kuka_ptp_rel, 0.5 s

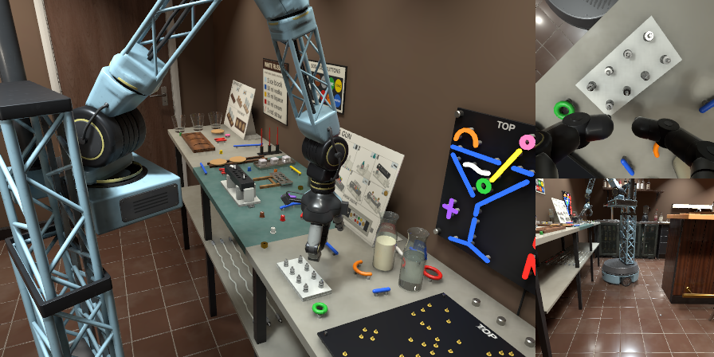R joints 58 37 19 128 -33 20 -39, 435 -331 1001, 0 1 -100, 89 45 1, 19, tips 0 -24 158, 30 125 157, 0 18 160, -30 125 157. Torso joints 682. Base. Camera -242 -886 1554, 62 69 -37, 74 -67 0

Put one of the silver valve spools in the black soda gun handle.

PTP_REL {A1 -1.07, A2 4.50, A3 -4.36, A4 -1.85, A5 -1.38, A6 -3.91, A7 1.49}
GRIP(13.5)
SET_thumb({thumb_x 0.0, thumb_y 0.1, thumb_z -0.4})
SET_index({index_x 0.0, index_y -1.6, index_z 2.2})
SET_middle({middle_x 0.0, middle_y -4.2, middle_z -1.4})
SET_ring({ring_x 0.0, ring_y -1.6, ring_z 0.9})
